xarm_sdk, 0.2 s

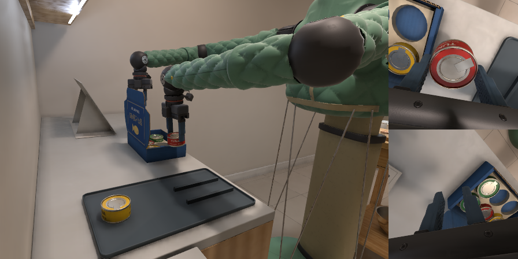R 803 -383 1022, -3 12 -99, -93 35 7, 28. L 708 -18 961, -9 -3 -100, -36 93 0, 65. Base. Camera 904 800 1204, -30 -92 -25, -95 30 5
right.set_servo_cartesian([803.1, -383.4, 1022.1, 176.0, 5.7, -111.0])
right.set_gripper_position(218)
left.set_servo_cartesian([707.8, -18.0, 961.2, 179.9, -5.2, -159.2])
left.set_gripper_position(501)
base.move(0.0, 0.0, 0.0)

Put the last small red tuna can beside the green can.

right.set_servo_cartesian([803.3, -383.4, 1021.9, 176.0, 5.7, -111.0])
left.set_servo_cartesian([710.8, -75.1, 960.6, 180.0, -6.8, -144.2])
left.set_gripper_position(424)
